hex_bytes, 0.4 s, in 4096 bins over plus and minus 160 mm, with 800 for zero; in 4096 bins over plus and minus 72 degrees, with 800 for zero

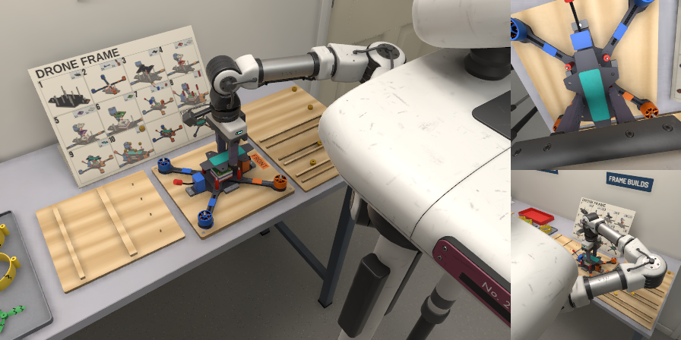R -52 714 783, 1 100 0, -57 0 82, 43. Base. Camera 800, 2 70 71, 100 -2 0

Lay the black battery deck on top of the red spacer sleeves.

8AE7EF874800800800B11800800800
